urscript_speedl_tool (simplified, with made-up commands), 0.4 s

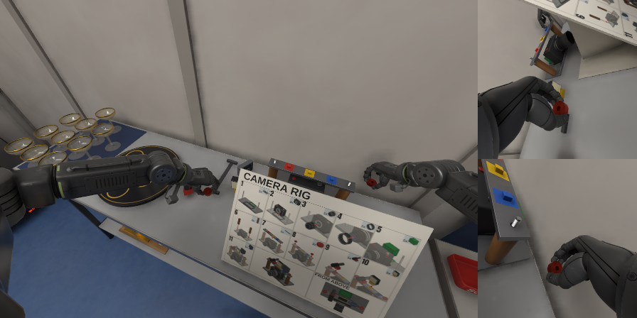R 452 517 415, 3 100 9, -20 -8 98, 20, tips 13 23 104, 19 54 105, 5 57 105, -9 36 47, -18 35 43. L -106 533 390, 2 99 15, -94 7 -33, 21, tips 13 -23 104, 20 -56 105, 5 -56 105, -9 -35 47, -18 -35 42. Base. Camera 1435, 0 70 72, 100 0 0

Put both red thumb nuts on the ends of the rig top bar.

right: speedl(in_tool([0.051, 0.036, -0.023, -0.62, -0.22, -0.15]), a=5)
right: rq_move(239)
right: set_thumb([0.000, 0.000, 0.000])
right: set_index([0.000, 0.000, 0.000])
right: set_middle([0.000, 0.000, 0.000])
right: set_ring([0.000, 0.000, 0.000])
right: set_little([0.000, 0.000, 0.000])
left: speedl(in_tool([-0.145, -0.132, -0.101, 0.19, 0.12, -0.53]), a=5)
left: rq_move(237)
left: set_thumb([0.000, 0.000, 0.000])
left: set_index([0.000, 0.000, 0.000])
left: set_middle([0.000, 0.000, 0.000])
left: set_ring([0.000, 0.000, 0.000])
left: set_little([0.000, 0.000, 0.000])
set_base([0.000, 0.000, 0.000])
